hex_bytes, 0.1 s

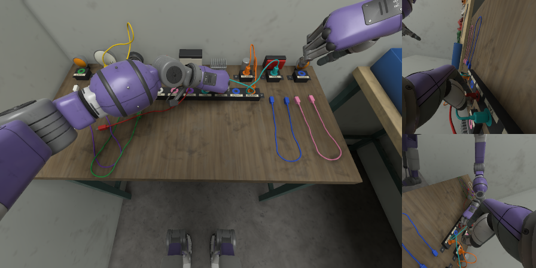R 240 239 304, -5 91 40, -99 0 -13, 14, tips 15 26 124, 15 68 125, 6 43 74, -10 40 66. L 68 435 421, 27 73 63, -96 12 27, 0, tips 12 -38 123, 16 -60 125, 7 -45 63, -10 -43 56. Base. Head 0 62. Camera 483, 0 88 47, 100 0 0

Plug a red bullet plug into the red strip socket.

800800800800800800DA680080080080080080080080080080080080080280380B800800800FFF800800800800800800800800800800800800800800800800800
